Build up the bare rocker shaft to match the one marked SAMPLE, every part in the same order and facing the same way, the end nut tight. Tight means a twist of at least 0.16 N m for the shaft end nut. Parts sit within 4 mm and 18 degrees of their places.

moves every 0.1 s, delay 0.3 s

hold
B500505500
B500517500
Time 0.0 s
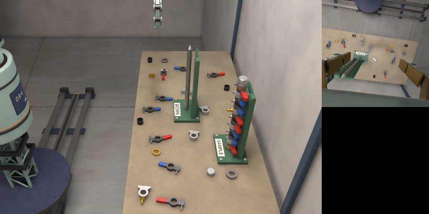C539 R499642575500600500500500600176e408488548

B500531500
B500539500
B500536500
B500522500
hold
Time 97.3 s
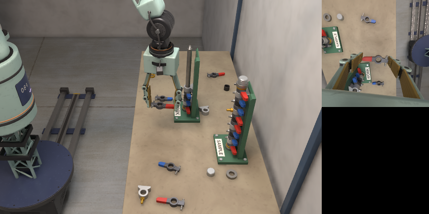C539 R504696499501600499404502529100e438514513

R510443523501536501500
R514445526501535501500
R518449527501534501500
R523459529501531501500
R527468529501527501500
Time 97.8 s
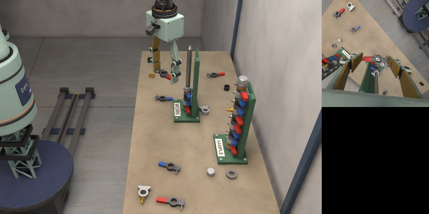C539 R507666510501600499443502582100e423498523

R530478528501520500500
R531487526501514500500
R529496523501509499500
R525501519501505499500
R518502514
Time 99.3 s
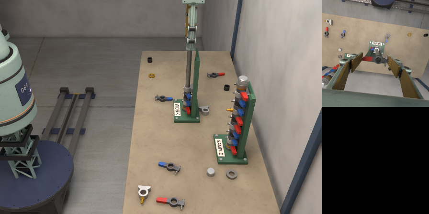C539 R531645535500600500500500600100e429502536

R500514500
R500514500
R500512500
R499513500
R499518500500500499500
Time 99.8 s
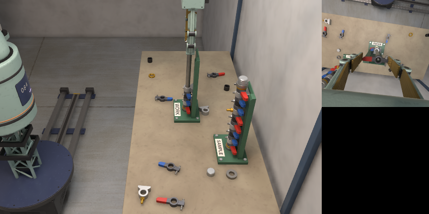C539 R531651535500600500500500600100e431503536

R500527500500500496500
R499534500500500493500
R498538500500500488500
R498538500500500483500
R498538500500500480500
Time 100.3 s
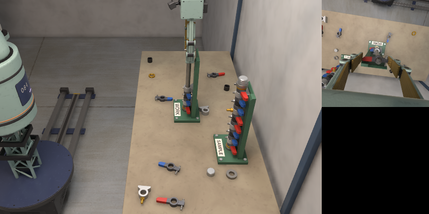C539 R531662535502600500500500600100e434506536

R498540500500500480500
R499540500500500485500
R499539500499500492500
R500534500499500497500
R500528500500500499500
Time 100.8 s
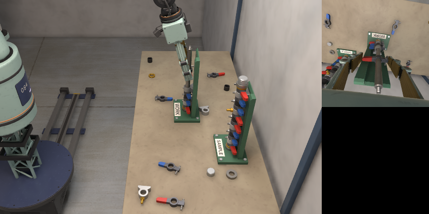C539 R530683535532595500500500600100e434506536

R500521499
R500515500
R500509500
R500505500
R500503500500500500510
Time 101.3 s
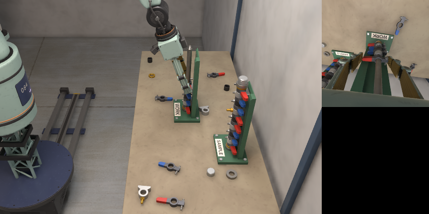C539 R530699535536593499500501600100e443515536

R500501500500500500507
hold
hold
hold
hold
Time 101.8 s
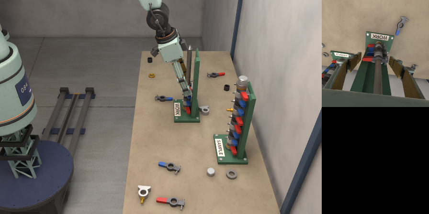C539 R530701535536593499500501600110e444517536

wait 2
R494498500
R486494500
R474488500
R467485501500500500460
R468487506500500503460
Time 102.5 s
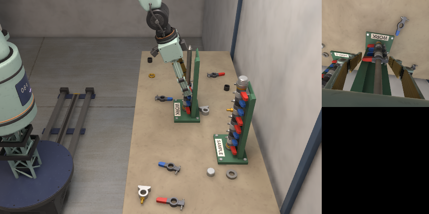C539 R529700535536593499500501600107e444517536

R474492514501500506460
R480501530501500511460
R484506544500499515460
R492509551499499515466
R499510553500500513500
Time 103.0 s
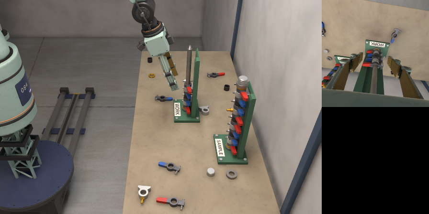C539 R515694537534594500500500600093e436508538

R513511553
R529511551501501503500
R546511543501502501500
R558511534501502499500
R565515524
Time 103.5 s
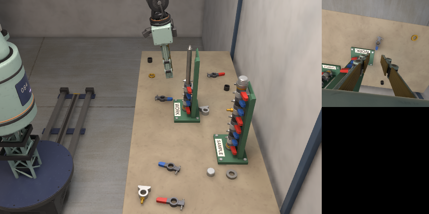C539 R512698562515599499500501600044e440513555

R566517519
R565520513
R562520509501499495500
R556520506501500491500
R551520505501500486500
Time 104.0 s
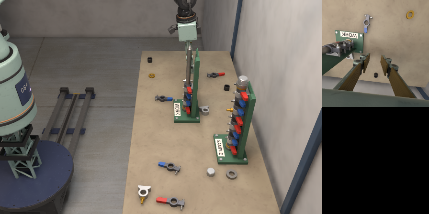C539 R541705579512599498503502600044e453533565

R546521503501500482500
R542522503500500480500
R534522502500500482500
R526520502500500486500
R518516500
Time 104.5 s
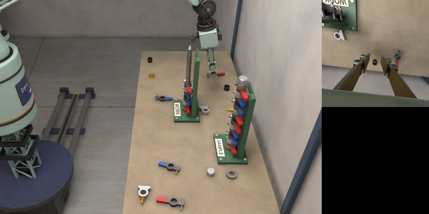C539 R569715583523597499502501600044e464553567

R512512500
R507508499
R504505498
R502502499
hold
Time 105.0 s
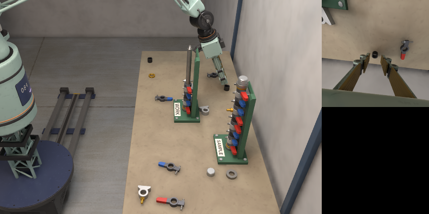C539 R581725584539592499503500600044e468562569

hold
hold
R502504499
R504509499
R506515499
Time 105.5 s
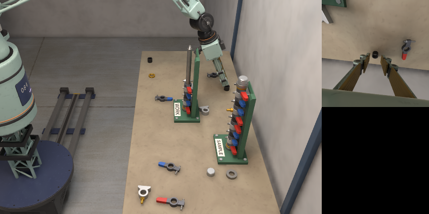C539 R582727584540591499503500600044e468563569

R507516500
R506514500
R505509500
R503506499
hold
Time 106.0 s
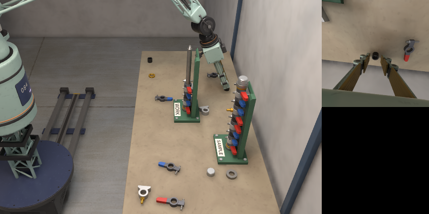C539 R584732584540592499503500600044e470569569

R501501500
hold
hold
R500500500500500499476
hold
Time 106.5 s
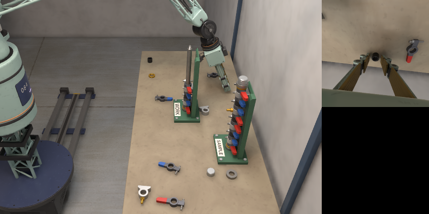C539 R586735584540591499503500600044e471572569

hold
hold
hold
hold
hold
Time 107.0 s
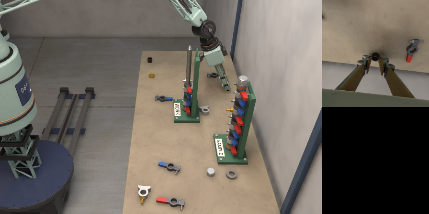C539 R586735584541591499503500600028e471572569

R500500500500500500490
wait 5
R500493500
R499484499
R494469497
R488458495500501501500
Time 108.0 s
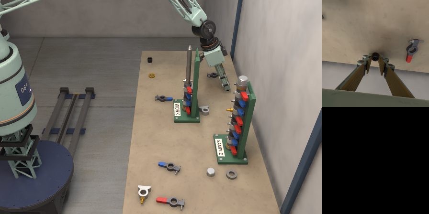C539 R586735584541591499503500600027e471572569

R480445492
R474438489
R470436486
R469436485
R469436485499499503500
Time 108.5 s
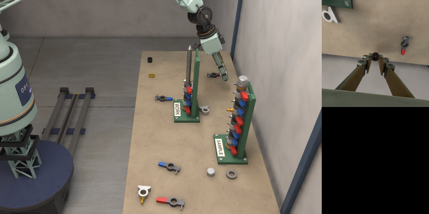C539 R580714581543590499503500600027e465555567

R469437486499498503500
R468438485500497503500
R467439483500496503500
R466440479500496502500
R465443475500497502500
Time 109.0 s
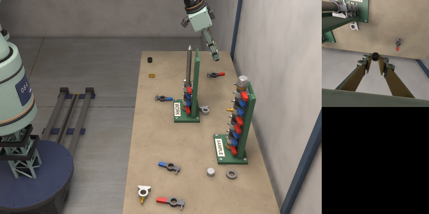C539 R564681574543590499501500600027e447524561

R463448469500498503500
R462453463
R465464460
R469475459500501502500
R476487462499502502500
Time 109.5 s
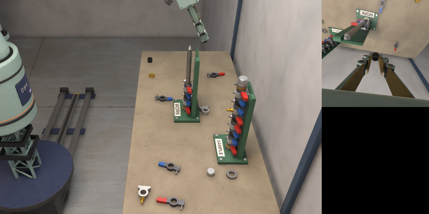C539 R545651560543590502495500600027e424498551

R481495468499503502500
R487500476499503502500
R491502484
R495501490499502501500
R498501495
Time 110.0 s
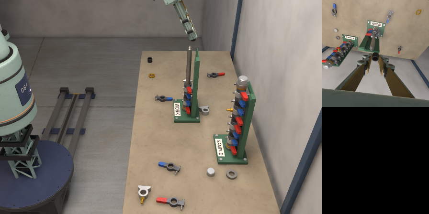C539 R532642541542591501498499600027e409486540

R499500498
hold
hold
hold
R500505500
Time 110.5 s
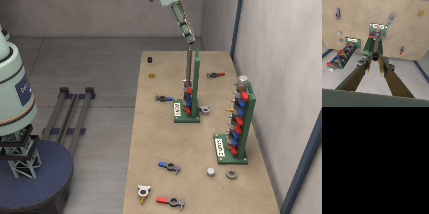C539 R530642538541591500500500600027e408486538

R500510500
R501514500
R500515500
R500514500
R500513500
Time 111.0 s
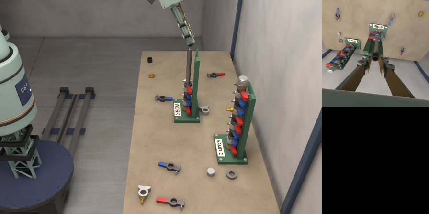C539 R530645538541591500500500600027e409486538

R500515500
R500521500
R500532500
R500540500
R500547500
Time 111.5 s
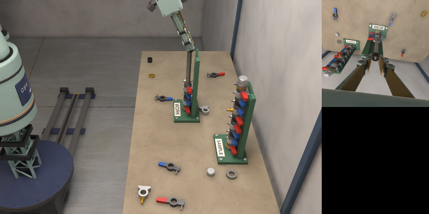C539 R530653538541591500500500600027e414489538

R500550500
R500548500
R499543500
R499535500
R500527499
